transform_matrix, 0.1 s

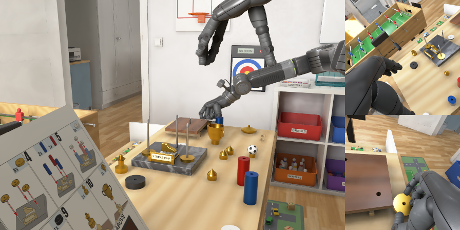R 390 -664 752, 27 20 -94, 60 -80 0, 21, tips 17 21 106, 17 71 107, 6 44 71, -10 40 63, -21 39 57. L 448 24 1081, -9 -11 -99, -82 58 1, 96, tips 15 12 123, 21 -106 124, 4 -106 125, -13 -107 122, -28 -104 102. Base. Camera 596 604 1125, -4 -97 -25, -100 5 0
right matrix: 0.755 0.596 0.274 0.390 0.560 -0.803 0.205 -0.664 0.342 -0.001 -0.940 0.752; gripper: 0.021; thumb: 0.017 0.021 0.106; index: 0.017 0.071 0.107; middle: 0.006 0.044 0.071; ring: -0.010 0.040 0.063; little: -0.021 0.039 0.057
left matrix: -0.571 -0.817 -0.086 0.448 -0.809 0.577 -0.112 0.024 0.141 0.005 -0.990 1.081; gripper: 0.096; thumb: 0.015 0.012 0.123; index: 0.021 -0.106 0.124; middle: 0.004 -0.106 0.125; ring: -0.013 -0.107 0.122; little: -0.028 -0.104 0.102
base: 0.000 0.000 0.000

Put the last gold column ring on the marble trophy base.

right matrix: 0.755 0.596 0.273 0.390 0.560 -0.803 0.204 -0.663 0.341 -0.001 -0.940 0.777; gripper: 0.006; thumb: 0.017 0.024 0.105; index: 0.017 0.066 0.106; middle: 0.006 0.044 0.069; ring: -0.010 0.040 0.061; little: -0.021 0.039 0.055
left matrix: -0.570 -0.817 -0.086 0.448 -0.809 0.577 -0.113 0.024 0.142 0.005 -0.990 1.081
